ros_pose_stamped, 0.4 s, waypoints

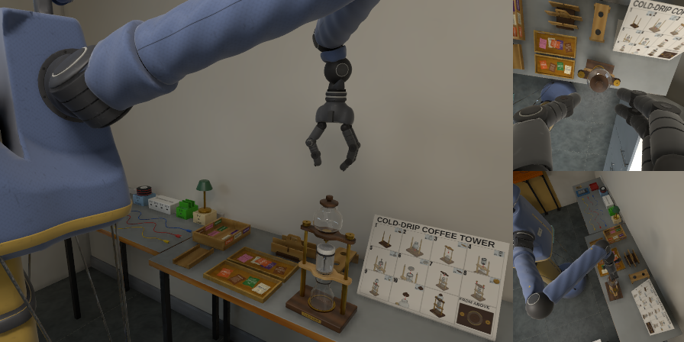R 673 -427 519, 2 0 -100, 30 -95 0, 60, tips 0 -42 177, 15 40 178, -15 40 178. Base. Camera -183 -968 735, 68 69 -25, 71 -70 2
pose: {position: {x: 0.6734, y: -0.4269, z: 0.5188}, orientation: {x: 0.988, y: 0.153, z: 0.008, w: 0.000}}
gripper: {position: 0.0597}
thumb: {thumb_x: 0.0000, thumb_y: -0.0418, thumb_z: 0.1768}
index: {index_x: 0.0152, index_y: 0.0403, index_z: 0.1780}
middle: {middle_x: -0.0152, middle_y: 0.0404, middle_z: 0.1782}
base: {forward: 0.0000, left: 0.0000, turn_left: 0.000}

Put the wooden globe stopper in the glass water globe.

finished: true
